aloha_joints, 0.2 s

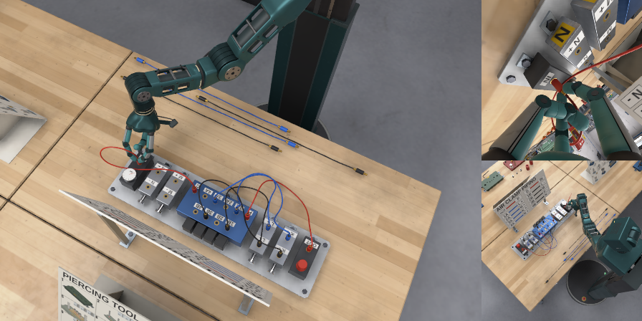R joints 36 40 64 2 -101 -47, 598 -277 83, 68 13 -72, 70 16 69, 17, tips 0 29 104, 9 5 152, -9 5 152. Torso joints 690. Base. Camera 975 245 1233, -40 -19 -90, -46 89 2
[0.623, 0.699, 1.122, 0.041, -1.769, -0.820, 0.11, 0.000, 0.029, 0.104, 0.009, 0.005, 0.152, -0.009, 0.005, 0.152, 0.690, 0.000, 0.000, 0.000]

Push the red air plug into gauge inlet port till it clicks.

[0.620, 0.705, 1.117, 0.035, -1.783, -0.817, 0.01, 0.000, 0.029, 0.105, -0.003, -0.002, 0.145, 0.004, -0.002, 0.144, 0.690, 0.000, 0.000, 0.000]
